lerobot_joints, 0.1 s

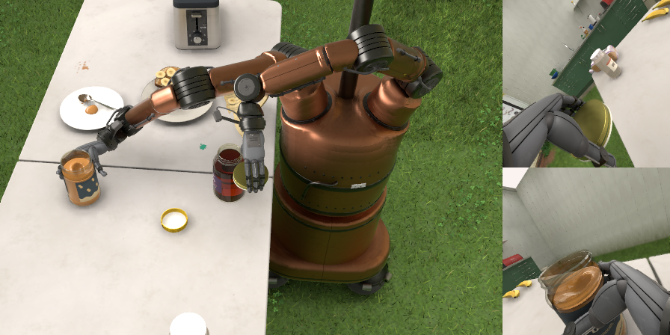R joints 42 60 -55 89 -26 -76 125, 333 -735 91, 97 0 -25, 0 -100 1, 81, tips 13 -27 93, 17 95 100, 3 89 105, -10 90 102. L joints -51 60 20 78 101 -75 -72, 410 -269 221, 19 4 -98, -97 -17 -20, 81, tips 12 11 103, 18 -88 104, 3 -87 106, -11 -84 103. Torso joints 23. Camera 1420 -239 1399, -66 -2 -75, -6 100 3
{"right_j1.pos": 42.4, "right_j2.pos": 59.7, "right_j3.pos": -55.2, "right_j4.pos": 89.1, "right_j5.pos": -26.0, "right_j6.pos": -75.7, "right_j7.pos": 124.7, "right_grip.pos": 100, "right_thumb_x.pos": 12.7, "right_thumb_y.pos": -27.2, "right_thumb_z.pos": 93.0, "right_index_x.pos": 17.5, "right_index_y.pos": 95.0, "right_index_z.pos": 100.4, "right_middle_x.pos": 3.4, "right_middle_y.pos": 88.9, "right_middle_z.pos": 105.0, "right_ring_x.pos": -10.5, "right_ring_y.pos": 89.6, "right_ring_z.pos": 101.8, "left_j1.pos": -50.7, "left_j2.pos": 59.8, "left_j3.pos": 20.1, "left_j4.pos": 78.2, "left_j5.pos": 100.7, "left_j6.pos": -75.2, "left_j7.pos": -71.6, "left_grip.pos": 100, "left_thumb_x.pos": 12.5, "left_thumb_y.pos": 10.8, "left_thumb_z.pos": 102.9, "left_index_x.pos": 17.9, "left_index_y.pos": -88.3, "left_index_z.pos": 103.8, "left_middle_x.pos": 3.3, "left_middle_y.pos": -87.1, "left_middle_z.pos": 105.8, "left_ring_x.pos": -10.5, "left_ring_y.pos": -84.0, "left_ring_z.pos": 102.6, "t1.pos": 22.7}

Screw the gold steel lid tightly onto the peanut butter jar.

{"right_j1.pos": 42.3, "right_j2.pos": 59.7, "right_j3.pos": -55.2, "right_j4.pos": 89.2, "right_j5.pos": -26.1, "right_j6.pos": -75.7, "right_j7.pos": 124.7, "right_grip.pos": 99, "right_thumb_x.pos": 13.7, "right_thumb_y.pos": -3.2, "right_thumb_z.pos": 104.0, "right_index_x.pos": 17.5, "right_index_y.pos": 79.0, "right_index_z.pos": 105.4, "right_middle_x.pos": 3.4, "right_middle_y.pos": 79.9, "right_middle_z.pos": 106.0, "right_ring_x.pos": -10.5, "right_ring_y.pos": 83.6, "right_ring_z.pos": 102.8, "left_j1.pos": -50.7, "left_j2.pos": 59.8, "left_j3.pos": 20.1, "left_j4.pos": 78.2, "left_j5.pos": 100.7, "left_j6.pos": -75.2, "left_j7.pos": -71.6, "left_grip.pos": 88, "left_thumb_x.pos": 12.1, "left_thumb_y.pos": 0.6, "left_thumb_z.pos": 105.5, "left_index_x.pos": 17.0, "left_index_y.pos": -81.4, "left_index_z.pos": 105.6, "left_middle_x.pos": 3.5, "left_middle_y.pos": -79.3, "left_middle_z.pos": 106.4, "left_ring_x.pos": -10.4, "left_ring_y.pos": -82.9, "left_ring_z.pos": 102.7, "t1.pos": 22.7}
